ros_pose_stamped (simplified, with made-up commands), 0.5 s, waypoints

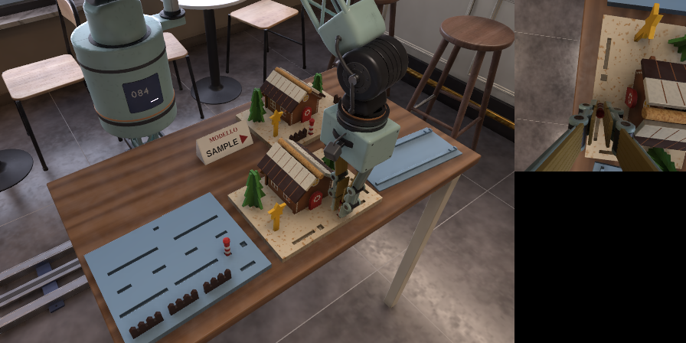R 920 154 55, 0 0 -100, -100 1 0, 12. Base. Camera 1289 -324 723, -59 40 -70, 57 82 -1
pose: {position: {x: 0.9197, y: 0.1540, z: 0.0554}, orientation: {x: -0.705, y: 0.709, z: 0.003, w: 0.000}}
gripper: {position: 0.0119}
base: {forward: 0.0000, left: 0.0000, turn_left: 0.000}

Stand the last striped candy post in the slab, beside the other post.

pose: {position: {x: 0.9202, y: 0.1530, z: 0.0549}, orientation: {x: -0.705, y: 0.709, z: 0.001, w: 0.000}}
gripper: {position: 0.0293}
base: {forward: 0.0000, left: -0.0003, turn_left: 0.000}
